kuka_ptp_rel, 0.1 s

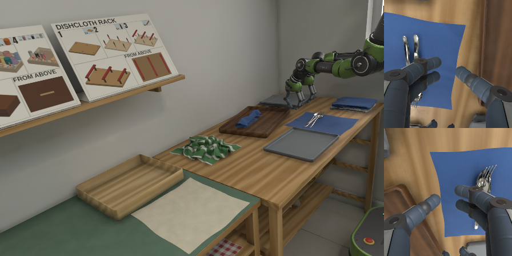R joints -18 14 75 -14 -53 -158, 597 -78 100, -3 0 -100, -100 0 3, 20, tips 0 -19 146, 12 18 146, -12 18 146. L joints -19 15 74 -15 -53 -155, 596 62 99, -3 0 -100, 100 0 -3, 20, tips 0 19 145, 12 -18 147, -12 -18 147. Torso joints 779. Base. Camera -188 1542 635, 70 -63 -35, -70 -71 -12

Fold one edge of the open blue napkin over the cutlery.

R: GRIP(20.4)
L: GRIP(20.2)
SET_torso({t1 -8.7})
